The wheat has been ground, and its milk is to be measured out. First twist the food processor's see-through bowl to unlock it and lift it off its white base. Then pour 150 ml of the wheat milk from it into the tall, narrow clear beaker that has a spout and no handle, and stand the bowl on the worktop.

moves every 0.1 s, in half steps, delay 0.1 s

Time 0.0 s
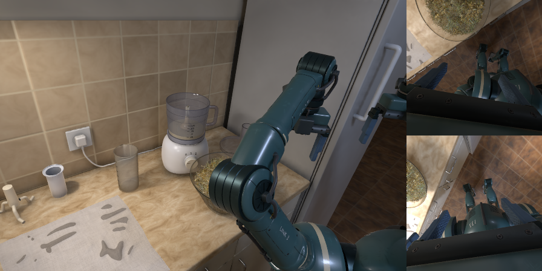C531 R627576388500600501599500490110e682552346 L561583377501600500600500491110e521564324

hold
R500496500 L500496500
R500490500e500488500 L500488500e500488500
R500478500e500476500 L500478500e500476500
R500466500e501464499 L500468500e499466499
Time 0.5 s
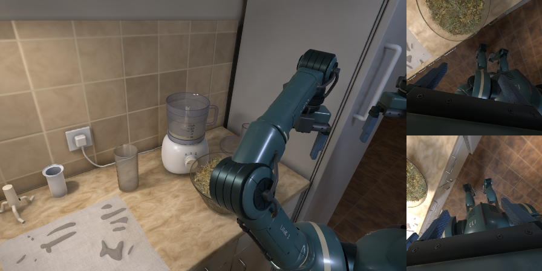C531 R627575388500600500599500490110e682552346 L561581377501600500600499491110e522564324

R500458500e500460500 L500458500e500460500
R500450500e496458501 L500450500e501454501
R500448500e494458502 L500448500e504454502
R500452500e499458501 L500454500e503456500
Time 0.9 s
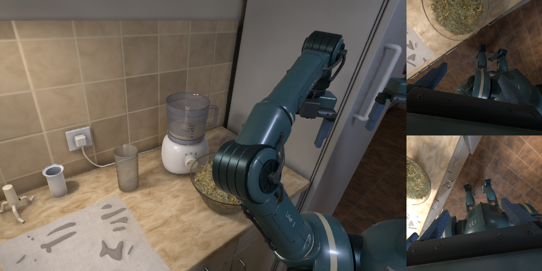C531 R627565388500600501599500489110e682544346 L561572377501600500600500491110e522555324

R500458500e500458500 L500458500e500458500
R500458500e500458500 L500458500e500458500
R500458500e500458500 L500456500e500458500
R500460500e500458500 L500460500e500458500
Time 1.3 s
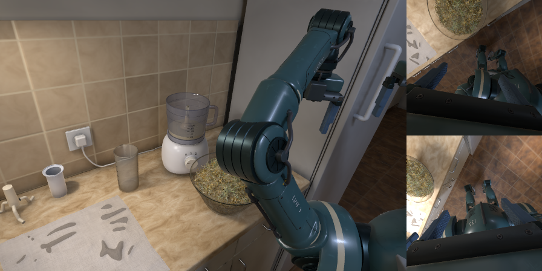C531 R627556388500600501599500490110e681535346 L560562377501600500600499491110e522546324

R500460500e500458500 L500460500e500458500
R500460500e501458499 L500460500e499458499
R500458500e500458500 L500458500e500458500
R500458500e500458500 L500458500e500458500
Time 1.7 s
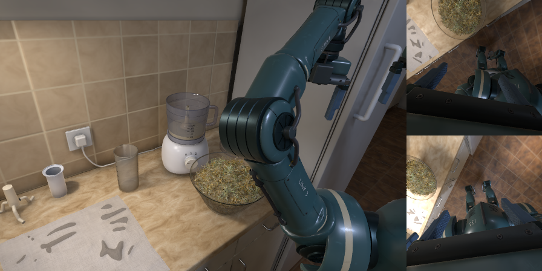C531 R627547388500600500599500490110e681526346 L561554377500600500600500491110e522537324

R500458500e500458500 L500458500e499458501
R500460500e503458500 L500460500e499458501
R500456500e500458500 L500458500e500458500
R500458500e500458500 L500458500e500458500
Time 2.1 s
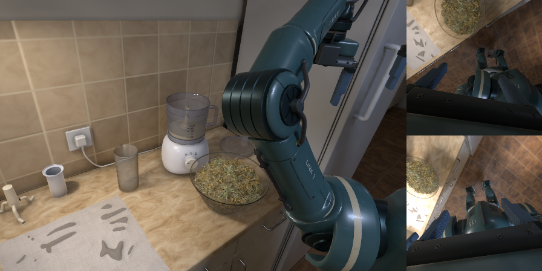C531 R627538388500600501599500490110e681517346 L561545377500600500600500491110e522528324

R500460500e500458500 L500458500e500458500
R500460500e501458499 L500460500e500458500
R500464500e503458500 L500464500e499460499
R500472500e507458499 L500472500e495464497
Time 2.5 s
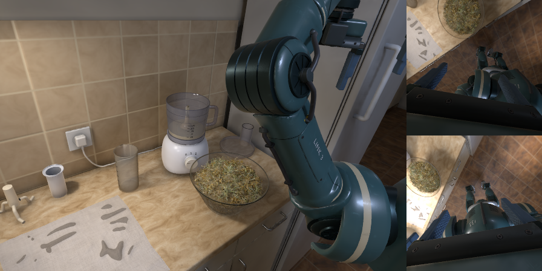C531 R627530388500600501599500490110e681508346 L561537377501600500600499491110e522519324

R500484500e504474499 L500484500e496478498
hold
hold
hold
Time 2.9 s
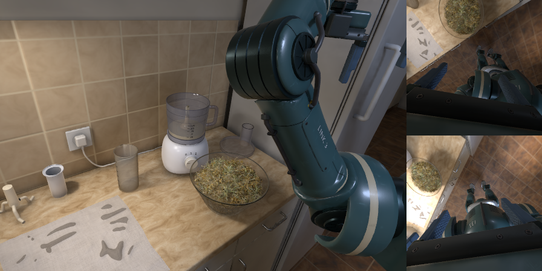C531 R627526388500600501599500490110e682502346 L561533377501600500600499491110e521514324

hold
L493504507501498501500e488506511
L482512519503494500496e479514519
L465522536506488500500e475518520
L452530551507484502497
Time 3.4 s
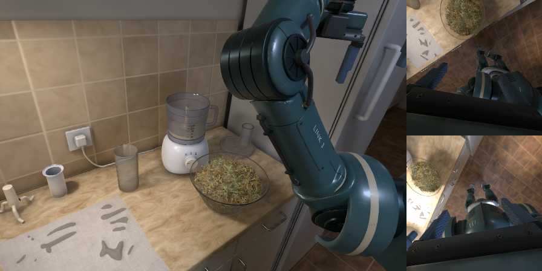C531 R627526388500600501599500490110e682502346 L559534379500600501600500493106e519516326

L442536562510480502500
L436542570511476504497
L432544574512476505500
L429544574512476505496
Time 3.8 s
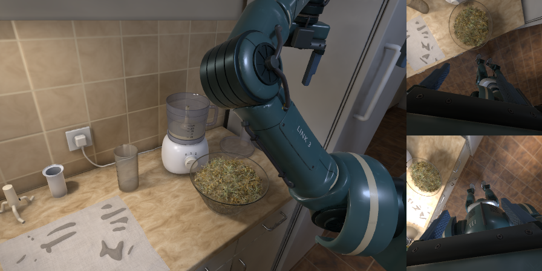C531 R627526388500600501599500490110e682502346 L547542391498600507600501507100e514520330

L430542572513476502500
L430542572513476502497
L432542574512476505500e489512521
L432542574512476505497e493510522
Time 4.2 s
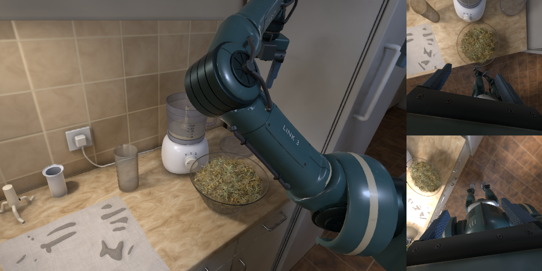C531 R627526388500600501599500490110e682502346 L532551407494599515597502525093e509525334

L432542574514476504500e493512525
L430542572513476502496
L429544574513476502500
L429544574511476504497
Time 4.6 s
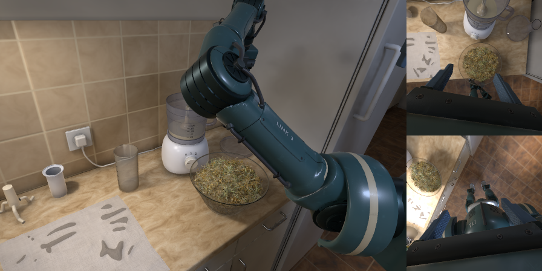C531 R627526388500600501599500490110e682502346 L518561422488597521591502542086e507528340

L429542574512476505500
L430542575514476504497
L432542574514476504500
L432542574514476504497
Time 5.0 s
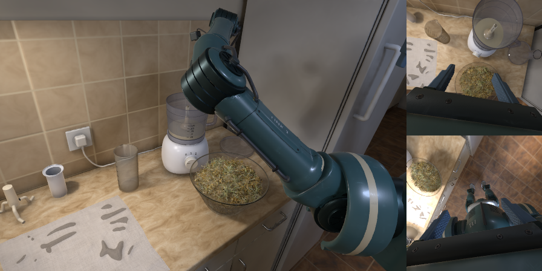C531 R627526388500600501599500490110e682502346 L503570437482595526582500557080e507530349

L432544574511476504500
L435546571511478504500
L441554566511482504500
L450558555510486502500
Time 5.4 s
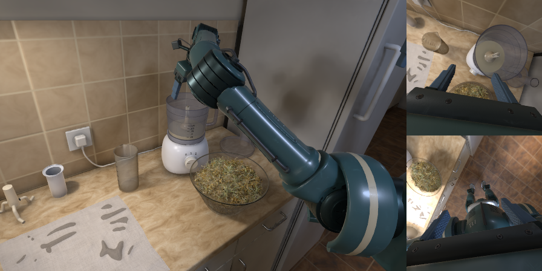C531 R627526388500600501599500490110e682502346 L490579450475592529572498569077e509533361

L465556539
L480550526503498500497
L489538518501500499497
L492528512
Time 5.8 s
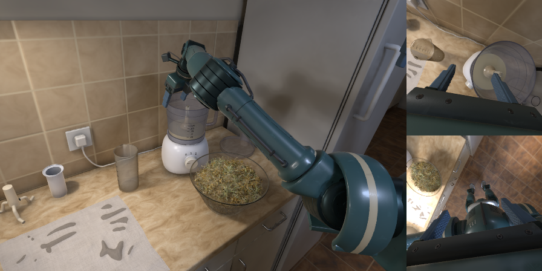C531 R627526388500600501599500490110e682502346 L480592460472591531566495575074e510539370

L495514507
L500504503
hold
hold
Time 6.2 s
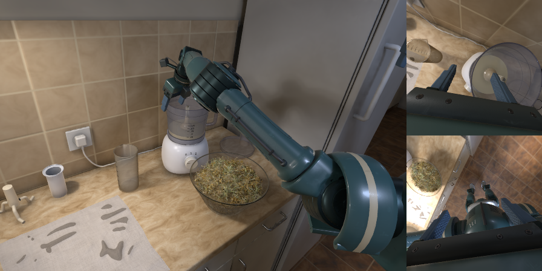C531 R627526388500600501599500490110e682502346 L478596462472591531566495575074e510541372

hold
hold
L500506500500500500494
L497516500500500500473
L496530498
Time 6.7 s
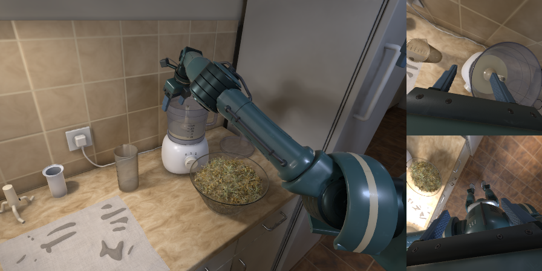C531 R627526388500600501599500490110e682502346 L479597462472591532566495575066e510541372

L494540500500500500465
L493544498
L493542498500500500476
L496534498
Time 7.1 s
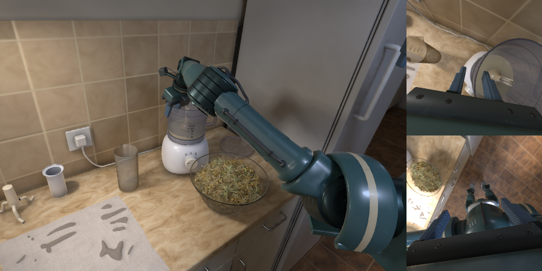C531 R627526388500600501599500490110e682502346 L477605462472591531566495575030e509543372

L497520500
L499510499
hold
hold
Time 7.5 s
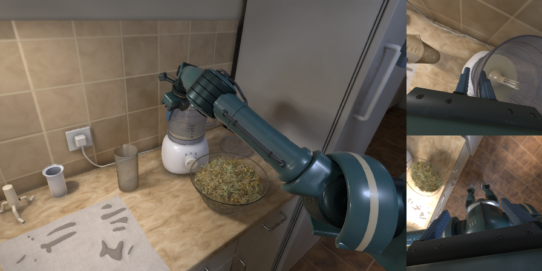C531 R627526388500600501599500490110e682502346 L477608462472591532566495575020e508545372

L497504497500500500480
hold
hold
hold
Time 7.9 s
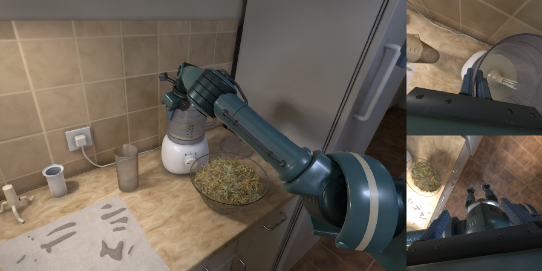C531 R627526388500600500599500490110e682502346 L478608462472591532566494575008e509545372

L493504495
hold
hold
hold
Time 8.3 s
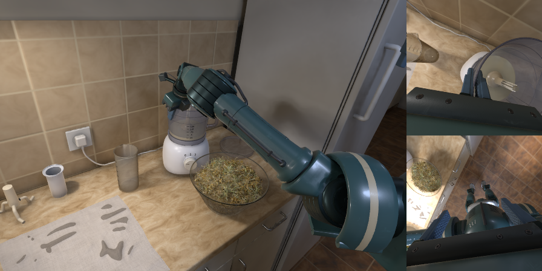C531 R627526388500600500599500490110e682502346 L478608463473591532566494575006e509545373

L498506491500494503500
L505508490500486503500
L511510485498478504500
L517510483497472503500
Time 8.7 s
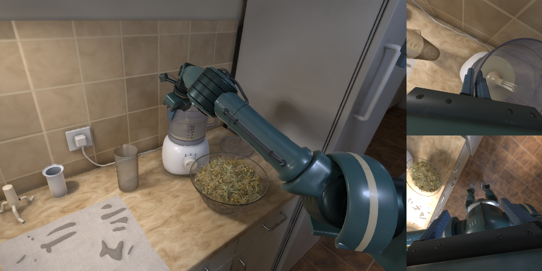C531 R627526387500600501599500490110e682502346 L479608462471591530561493579006e509544373

L519510483497466503500
L522510483497464503500
L525510483497464503500
L526510485497464503500
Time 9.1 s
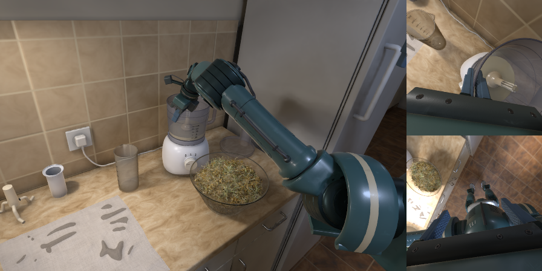C531 R627526387500600501599500490110e682502346 L482608458464591522540493591006e512540374

L526510485497464503500
L526510487496466501500
L528510489496466501500e520500522
L527510492496466501500e513508521
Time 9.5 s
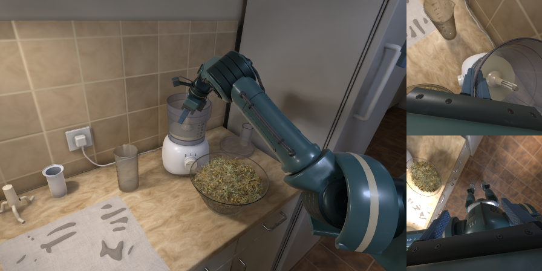C531 R627526387500600501599500490110e682502346 L487608456459590512515493599006e518537378

L529508493497464500500e510512520
L529508496497466500500e513514523
L524508497497472500500e514512522
L520506498497480500500e513506518
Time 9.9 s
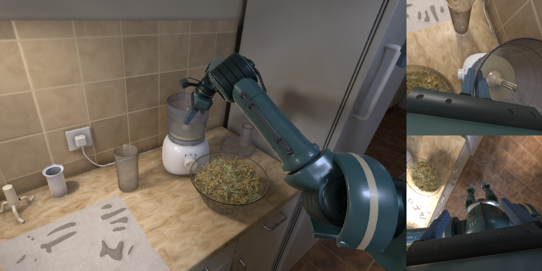C531 R627526387500600501599500490110e682502346 L493608455457590501489493599006e520538382

L511506498497490500500
L507506499
hold
hold
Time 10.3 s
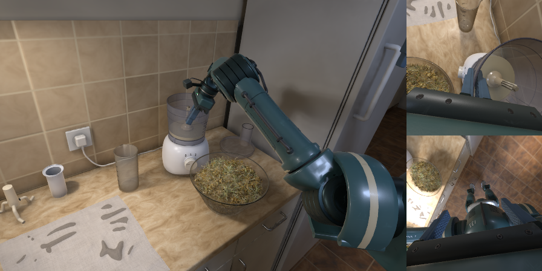C531 R627526387500600501599500490110e682502346 L494608455457590498482493598006e522539383

L504498499
L503486497497500500500
L501468499500500500500e496494493
L499446496e490494485
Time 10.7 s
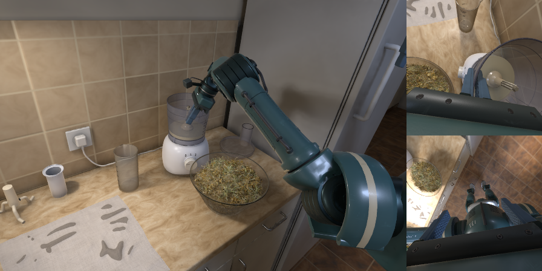C531 R627526388500600500599500490110e682502346 L494607455457590498481494598006e522539384

L491426487501502501500e487486477
L477420475500506503500
L456434456496510504500
L437458441489516502500
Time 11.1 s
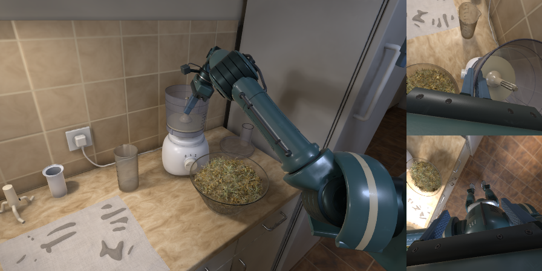C531 R627526388500600501599500490110e682502346 L491594451457590495485498599006e520537380

L426476432486518502500
L424480429486520502500
L425480430487520503500
L423480432486520502500
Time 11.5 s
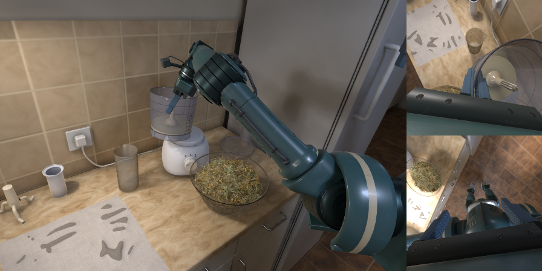C531 R627526388500600500599500490110e682502346 L475590437455589490499510599006e512536369

L423480432484518503500
L422480433484518503500
L423478434484520503500
L422478433484520503500
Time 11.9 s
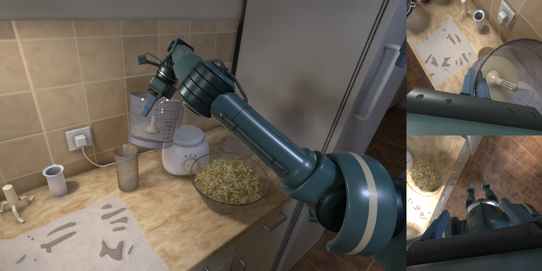C531 R627526388500600500599500490110e682502346 L461587424453587485511522597006e505537359

L422478433484520503500
L422480436484520503500
L419478436483522502500
L419480438483522502500
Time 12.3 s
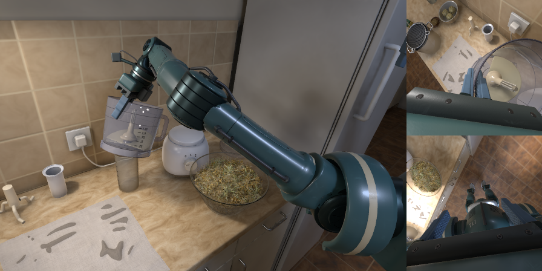C531 R627526388500600500599500490110e682502346 L444584409448583481525536590006e501540350

L421486444480522504500
L423492456480522507500
L432504475478522509500
L444516494477522510500
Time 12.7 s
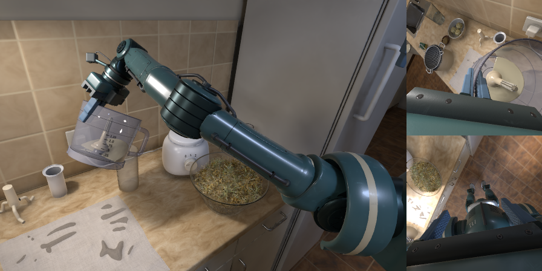C531 R627526388500600501599500490110e682502346 L425582397442578476539552576006e499542347

L462528518477520510500
L475532533480518510500
L486532536484514509500
L491526532488512508500
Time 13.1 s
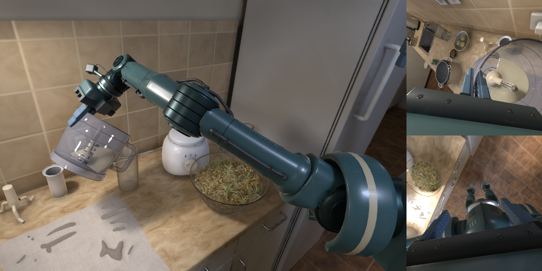C531 R627526388500600501599500490110e682502346 L416589400432568472544567560006e499546354

L496516522491508505500
L499510514494506502500
L501502507
hold
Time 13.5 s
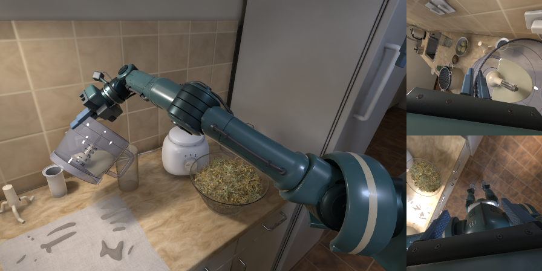C531 R627526388500600501599500490110e682502346 L415593404428564472544572553006e500549360

L503496500
hold
hold
L505494503497498503500
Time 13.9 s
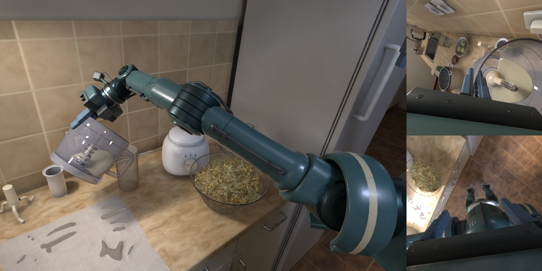C531 R627526388500600501599500490110e682502346 L415593404428564472544572553006e500549361

L510492505493498504500
L514492509490498506500
L516490512485498508500
L519490515482498510500
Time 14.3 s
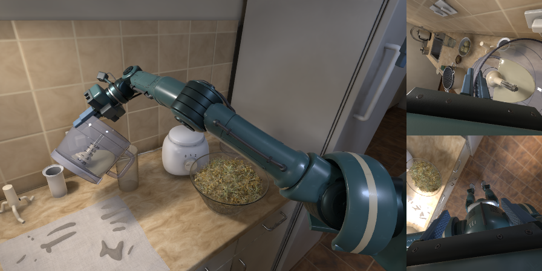C531 R627526388500600501599500490110e682502346 L416592405427561469541576550006e502549363

L523488517481498512500
L523490517481498512500
L522490515482498510500
L517488517484500509500
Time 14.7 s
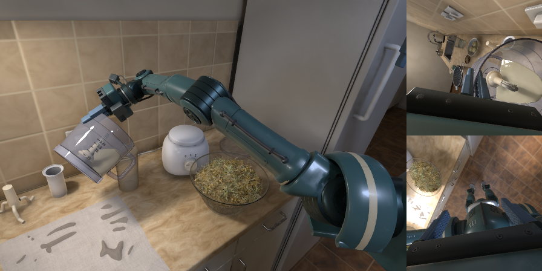C531 R627526388500600501599500490110e682502346 L421591409423548459533586538006e506549371

L516486515484500509500
L515488514487500509500
L512490513488500511500
L511490512488500508500
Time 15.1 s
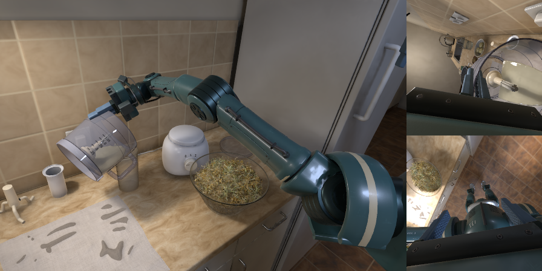C531 R627526388500600501599500490110e682502346 L424589413420539454527592529006e509550377

L511492512490500506500
L509492510490500506500
L509494510491500508500
L508494509493500507500
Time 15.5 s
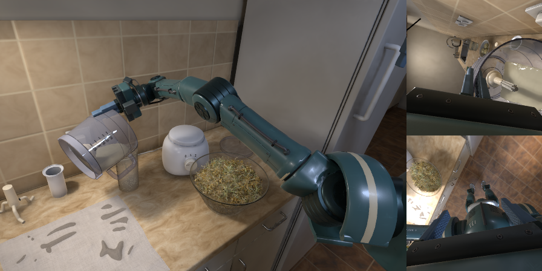C531 R627526388500600501599500490110e682502346 L425588415418531452523595522006e512552382

L508494506491500505500
L507494505493500504500
L507494505493500504500
L505494506496500504500
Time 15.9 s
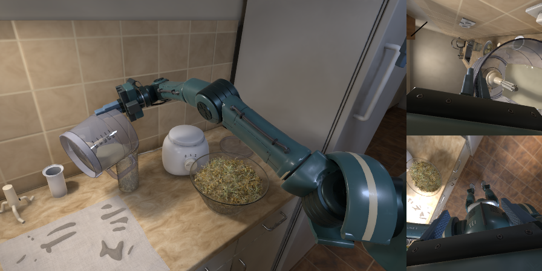C531 R627526388500600501599500490110e682502346 L427587417417526450519596518006e514554384

L504496504496500504500
L504496502
hold
hold
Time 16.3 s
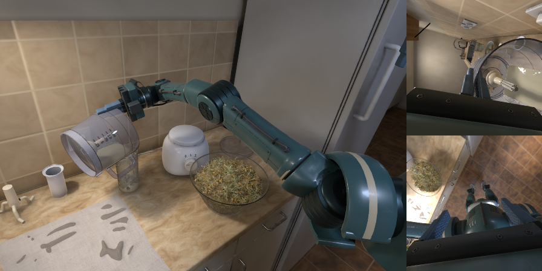C531 R627526388500600501599500490110e682502346 L427587418417524450518597516006e515555386

hold
hold
hold
hold
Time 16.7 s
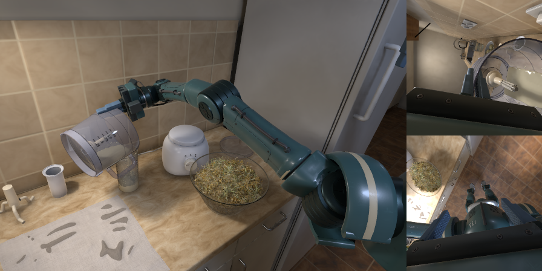C531 R627526388500600501599500490110e682502346 L427587418417524450518597516006e515555386

hold
hold
hold
hold
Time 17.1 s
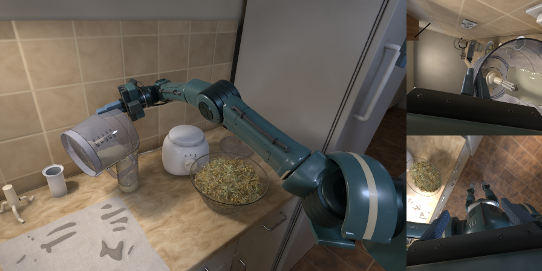C531 R627526388500600501599500490110e682502346 L427587418417524450518597516006e515555385

hold
hold
hold
hold
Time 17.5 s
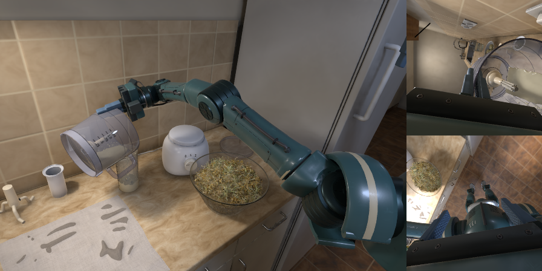C531 R627526388500600501599500490110e682502346 L427587418417524450518597516006e515555385

hold
L496498493503500497500
L491500487507500493500
L484504476516500488500
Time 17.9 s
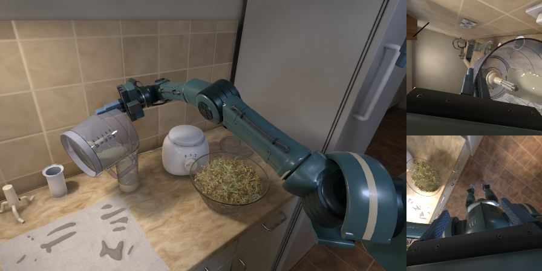C531 R627526388500600500599500490110e682502346 L427587417417526450520596518006e514554385

L481506469522500483500
L475510463528500480500
L475510463530500479500
L479510468528498480500
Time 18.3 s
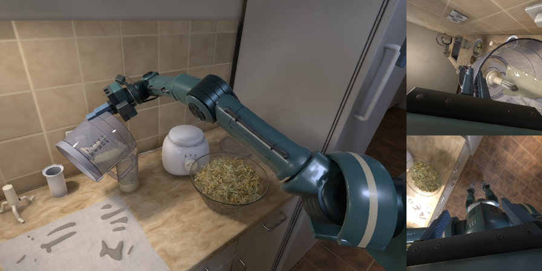C531 R627526388500600500599500490110e682502346 L422590410422545457532588535006e509549376

L482506473525498480500
L486504481521500484500
L492500485516500488500
L498500491510500494500
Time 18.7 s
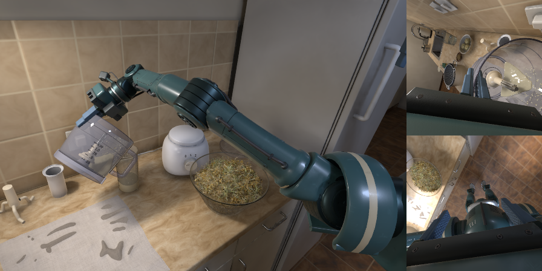C531 R627526388500600500599500490110e682502346 L418592405429562466542575550006e503548365

L499498496
hold
hold
L503496500501500499500
